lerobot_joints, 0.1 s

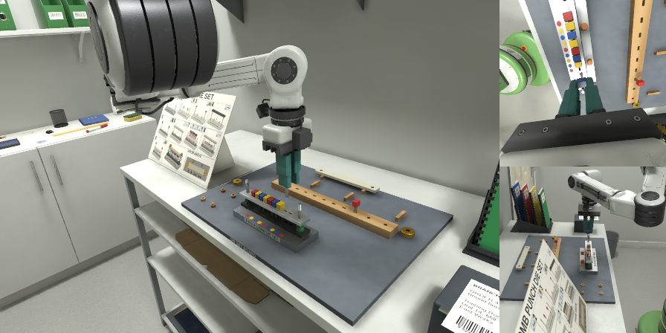R joints -80 76 95 133 -76 -96 38, 603 69 153, 0 0 -100, 100 -1 0, 15. Torso joints 486. Base. Camera 169 -333 443, 58 71 -40, 75 -66 -7
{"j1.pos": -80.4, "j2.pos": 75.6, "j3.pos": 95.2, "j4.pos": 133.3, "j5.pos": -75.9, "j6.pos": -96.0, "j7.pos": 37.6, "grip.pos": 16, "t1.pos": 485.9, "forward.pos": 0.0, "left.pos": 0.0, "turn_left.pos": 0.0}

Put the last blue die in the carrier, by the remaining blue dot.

{"j1.pos": -81.6, "j2.pos": 73.8, "j3.pos": 99.0, "j4.pos": 133.1, "j5.pos": -72.1, "j6.pos": -94.7, "j7.pos": 38.3, "grip.pos": 0, "t1.pos": 486.1, "forward.pos": 0.0, "left.pos": 0.0, "turn_left.pos": 0.0}
